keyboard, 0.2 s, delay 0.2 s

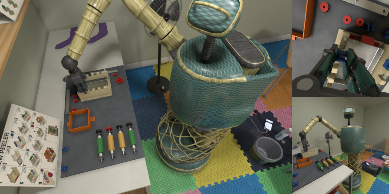R -462 882 733, 0 100 0, -23 0 97, 23. Base. Camera 1012, -3 81 59, 100 4 0

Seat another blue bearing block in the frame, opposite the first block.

> a1 f4 s1 l1 x11
